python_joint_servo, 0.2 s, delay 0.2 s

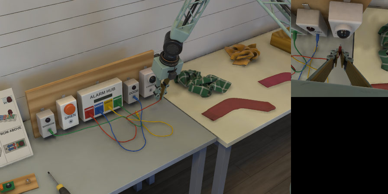R joints 72 49 107 -29 11 51, 260 -805 72, -1 -27 -96, -100 8 -1, 9. Torso joints 203. Camera 1257 413 1127, -50 -66 -56, -80 59 1
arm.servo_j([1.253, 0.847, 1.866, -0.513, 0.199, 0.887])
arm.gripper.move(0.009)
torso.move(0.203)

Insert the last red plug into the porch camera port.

arm.servo_j([1.270, 0.862, 1.837, -0.488, 0.194, 0.784])
arm.gripper.move(0.000)
